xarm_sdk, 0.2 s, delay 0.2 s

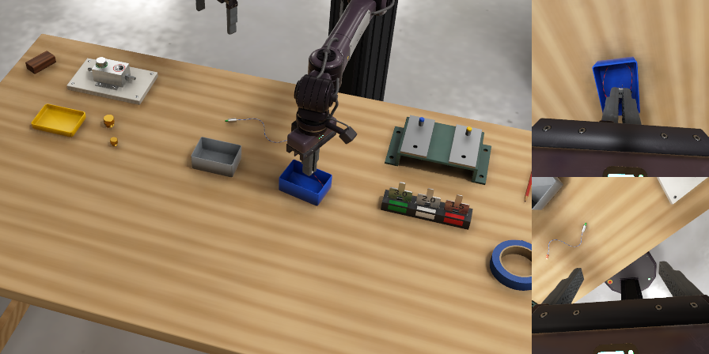R 442 43 232, 0 0 -100, 0 -100 0, 110. L 495 443 77, 1 0 -100, 99 15 1, 5. Camera 1352 1314 1305, -45 -53 -72, -77 64 1
right.set_servo_cartesian([441.5, 43.4, 231.8, 179.9, 0.1, 0.0])
right.set_gripper_position(850)
left.set_servo_cartesian([495.1, 443.1, 76.9, 179.7, -0.2, 98.5])
left.set_gripper_position(38)

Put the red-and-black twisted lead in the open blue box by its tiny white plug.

right.set_servo_cartesian([441.7, 43.6, 231.8, 179.9, 0.1, 0.0])
left.set_servo_cartesian([498.3, 441.3, 51.4, 179.8, -0.1, 104.2])
left.set_gripper_position(0)
